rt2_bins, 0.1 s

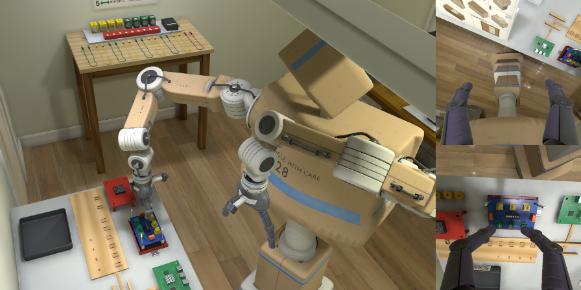R 258 -464 946, 0 -1 -100, 41 91 -1, 44, tips 0 -30 146, 0 30 147. L 284 -20 1233, 0 0 -100, 0 -100 0, 126, tips 0 75 146, 0 -74 147. Base. Camera 925 390 2095, -60 -50 -62, -66 75 5

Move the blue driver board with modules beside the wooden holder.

0 128 129 116 128 128 128 166 128 128 128 128 128 128 128 128 128 128 128 128 0 128 128 128 128 128 128 128 128 128
